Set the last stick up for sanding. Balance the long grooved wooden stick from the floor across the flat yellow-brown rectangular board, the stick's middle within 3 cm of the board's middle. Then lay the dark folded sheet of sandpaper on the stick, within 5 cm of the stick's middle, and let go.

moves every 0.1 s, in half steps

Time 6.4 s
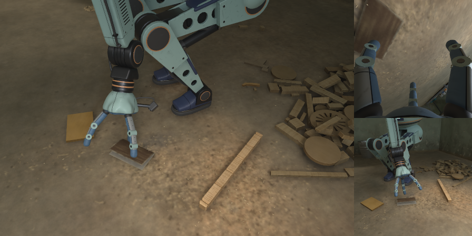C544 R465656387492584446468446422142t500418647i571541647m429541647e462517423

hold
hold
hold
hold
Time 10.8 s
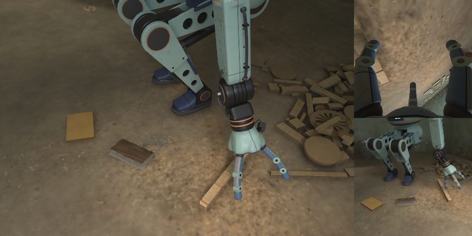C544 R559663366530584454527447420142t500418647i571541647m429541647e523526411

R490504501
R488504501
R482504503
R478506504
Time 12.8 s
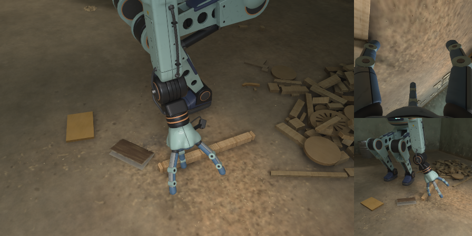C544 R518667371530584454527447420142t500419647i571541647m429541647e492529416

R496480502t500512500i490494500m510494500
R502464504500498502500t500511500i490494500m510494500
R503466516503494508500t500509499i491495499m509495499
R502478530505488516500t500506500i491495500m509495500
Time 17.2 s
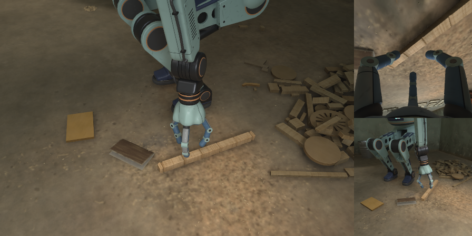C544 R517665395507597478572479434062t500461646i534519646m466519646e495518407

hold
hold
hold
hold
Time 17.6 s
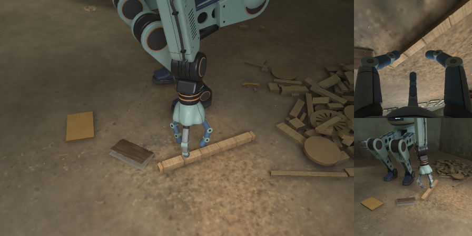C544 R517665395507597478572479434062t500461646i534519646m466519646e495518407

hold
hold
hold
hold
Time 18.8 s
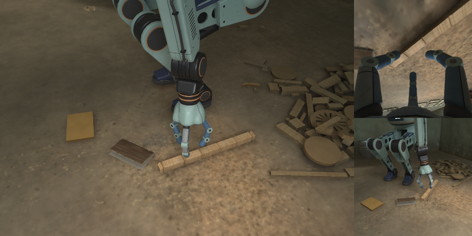C544 R517665395507597478572479434062t500461646i534519646m466519646e495518407

hold
hold
hold
R506504500504508502500
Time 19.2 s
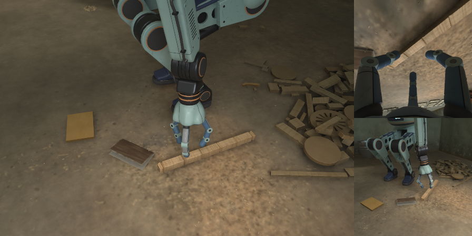C544 R517665395507597478572480433062t500461646i534519646m466519646e495518407

R512508501508516501500
R518510501512524499500
R520510498514528499500
R520512500514530497500
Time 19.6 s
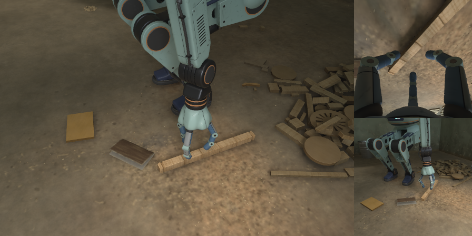C544 R520667396504599486558486420062t500461646i534519646m466519646e501519406

R518518501512528497500
R514530499508524497500
R510540499504516498500
R506540500502508498500
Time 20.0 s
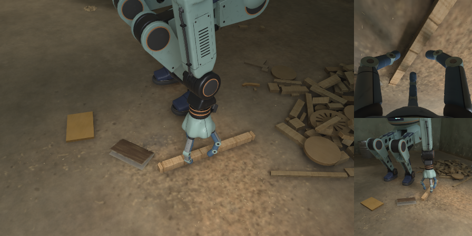C544 R523674396504599491545490411062t500461646i534519646m466519646e505525410

R502532500
R500518500
hold
R500502498
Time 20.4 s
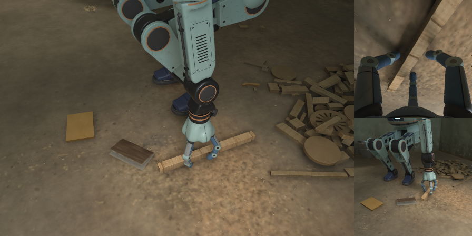C544 R523677396504599491544490411062t500461646i534519647m466519646e507529413

Rt500504500i496498500m504498500
hold
Rt500504500i496498500m504498500
Rt500504500i496498500m504498500
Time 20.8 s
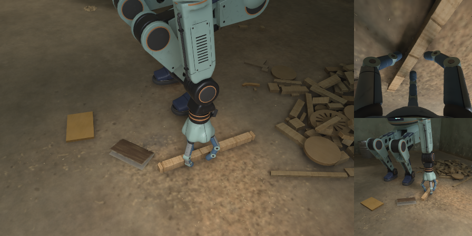C544 R523677396504599491544490411053t500465646i530517646m470517646e507530413

Rt500504500i496498500m504498500
Rt500504500i496498500m504497500
Rt500504500i496498500m504497500
Rt500504500i496498500m504498500
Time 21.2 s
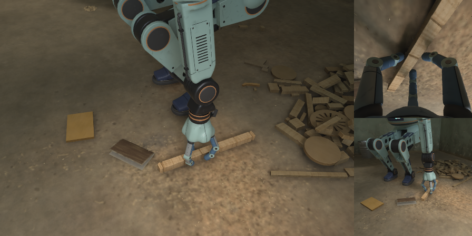C544 R523677396504599491544490411043t500470646i525515646m475514646e507530413

Rt500504500i496498500m504498500
Rt500504500i496497500m504498500
Rt500504500i496497500m504498500
Rt500504500i496497500m504498500
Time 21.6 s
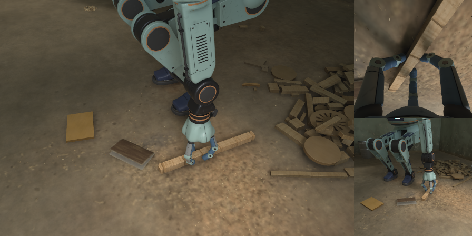C544 R523677396504599491544490411034t500474647i521512647m479513647e507530413

Rt500499500i500499500m504497500
Ri501500500m504497500
Rm505496500
Rm505496500
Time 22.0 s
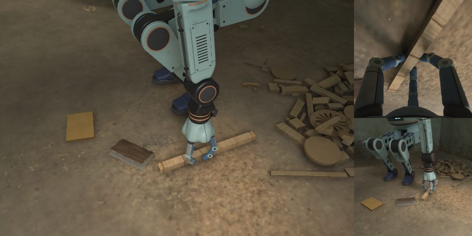C544 R523677396504599491544490411032t500472647i521512647m483511647e507530413

Rm505496500
Ri499500500m502498499
Rt500512496i486492494m513491492
Rt500523490i473485484m525484482
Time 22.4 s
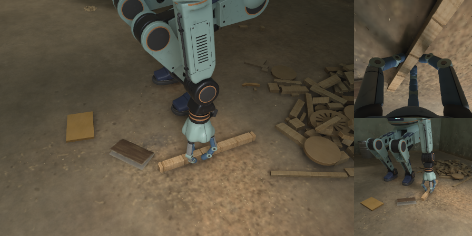C544 R523677396504599491544490411022t500474646i514509644m490509645e507530413

Rt500530485i469482477m531480474
Rt500530484i481484485m522481480
Ri480484483m522481478
R500500498t500529485m523481479
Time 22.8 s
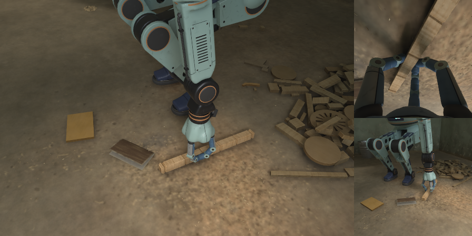C544 R523677396504599491544490411015t500475646i507509641m496509642e507530413

hold
R500500500
hold
hold
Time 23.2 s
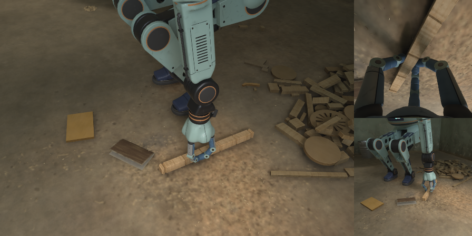C544 R523677396504599491544490411015t500475646i507508641m497509643e507530413

hold
hold
R500500500
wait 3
R500482500502500496500
R498462500504502494500
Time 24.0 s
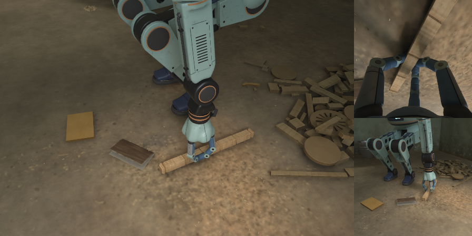C544 R523676396505599491544490411015t500475646i507508641m497509643e506529412

R486442499503508492500
R474436500505516492500
R458452499504526494500
R446476500502534498500
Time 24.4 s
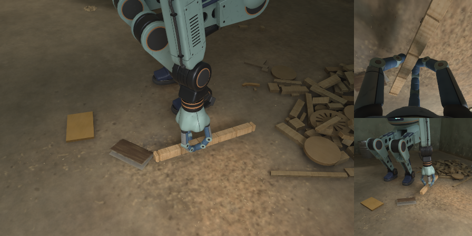C544 R518665395510599492533489406015t500475646i508508642m497509643e497517405

R442492501502538502500
R442496497500538502500
R442498499500538502500
R442500501500538502500
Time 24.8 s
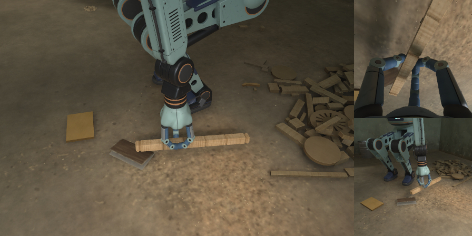C544 R505664395506599490506490401015t500475646i508508642m497509643e488515407

R440500503500538502500
R440498505500538502500
R442498507502536500500
R443500511502536500500
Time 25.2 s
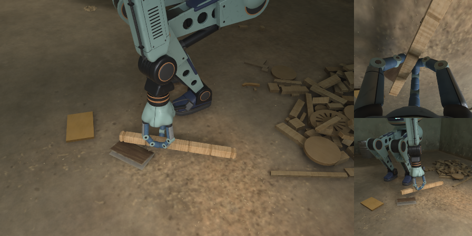C544 R492663396503599489478490403015t500475646i508508642m497509643e480515410

R443500513500538500500
R443498515500538500500
R443498517500538498500
R443498519500536498500
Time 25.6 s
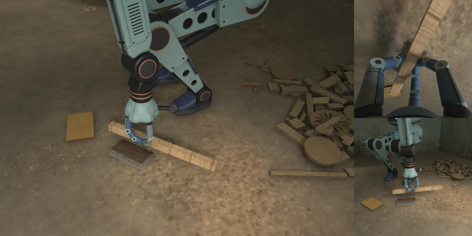C544 R480663399500599489451491413015t500475646i508508642m497509643e472515414

R443498521500538498500
R444500523500538498500
R446500524500536498500
R446498526500536498500
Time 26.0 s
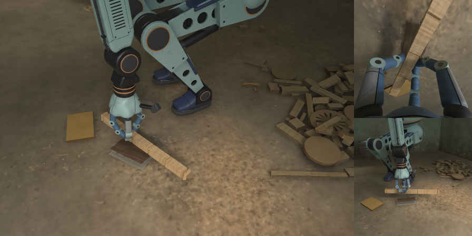C544 R468663404499599489429491430015t500475646i508508642m497509643e464514419

R448498528500538498500
R448500530500538498500
R448500532498538498500
R449498534498538498500
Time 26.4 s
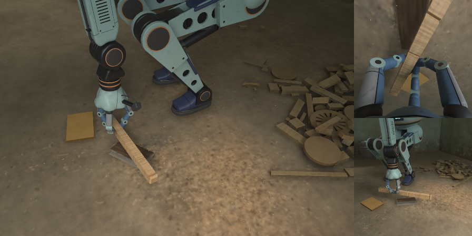C544 R456663410498599489412492453015t500475646i508508642m497509643e457514426

R451498536500538498500
R453500538500536498500
R455500540498536498500
R455498542498538498500
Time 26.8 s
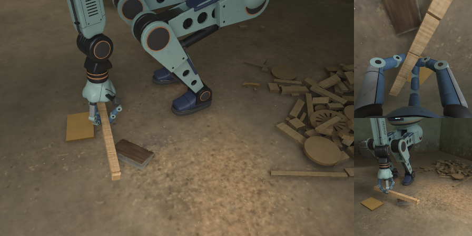C544 R446663418496599488402494479015t500475646i508508642m497509643e450514433

R455498544500538498500
R458500546500538498500
R460500547498538498500
R462500547498536498500
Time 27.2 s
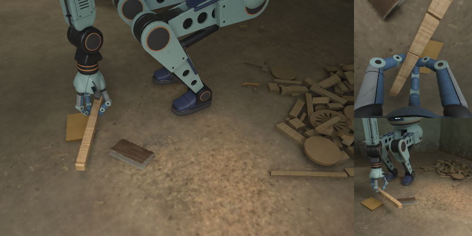C544 R437663428495599489400495508015t500475646i508508642m497509643e444514441

R462498545500536498500
R463498543500534500500
R469500537498528500500
R478500528498520500500
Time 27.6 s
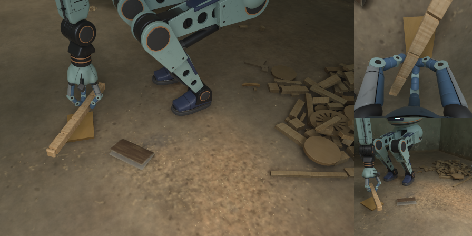C544 R429663437493599489405497531015t500475646i508508642m497509643e440514448

R489500515500512500500
hold
hold
hold
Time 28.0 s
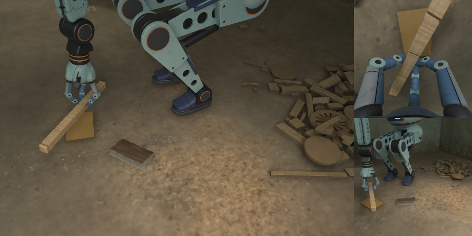C544 R427663439492599490407497537015t500475646i508508642m497509643e440514449

R498514504
R496528506
R497538508500500502500
R496542506
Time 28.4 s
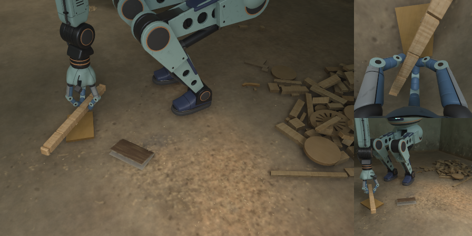C544 R427668440492599490407496536015t500475646i508508642m497509643e443520451

R498538504500500502500
R498530500500500502500
R496518498
R496510500t500522490i484487488m517486485
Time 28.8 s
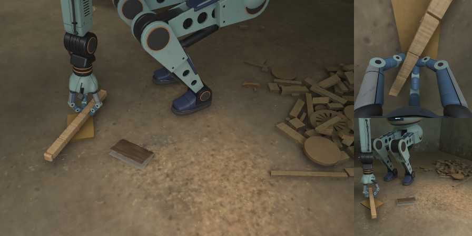C544 R427674441491599491407495536015t500475646i508508642m497509643e447527453

Rt500508498i494495497m506494496
Rt500499500i501500500m499500500
R498496498t500497500i502502500m497502500
R498494498t500496499i504503500m496502500
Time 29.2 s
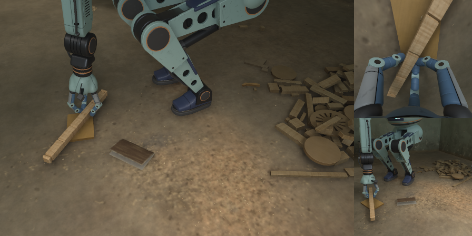C544 R427675441491599490407495536019t500472647i509509642m495510643e448527454

Rt500489499i514507502m481508502
Rt500489500i516506504m479507503
Rt500495500i514505503m482505502
Rt500503500i509502502m490502501
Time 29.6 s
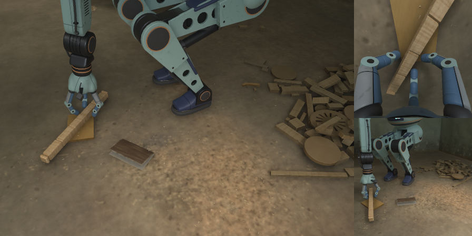C544 R427674441491599490407495536049t500461646i524516646m476516646e447527453

Ri505501501m495501501
hold
hold
Rm499500500
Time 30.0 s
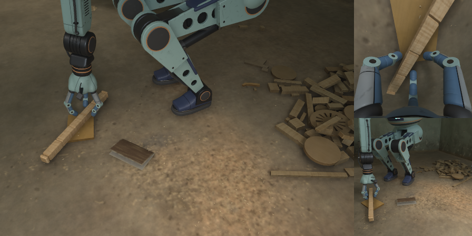C544 R427674441491599490407495536052t500465646i529517646m471517647e447527453

R500498500
R500490500
R502480500500500498500t500498500i503502500m497501500
R507468493498508498500t500486500i514508500m487507500
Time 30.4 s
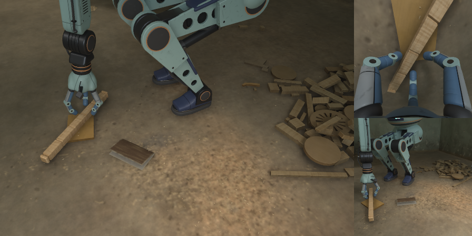C544 R427672441492599490407496536053t500465646i529517646m470517647e446524453

R515458483498516496500t500474500i523514500m477513500
R526462470496530496500t500466500i530517500m470517500
R537476457496542494500t500468500i530517499m470517499
R542488452496548494500t500481500
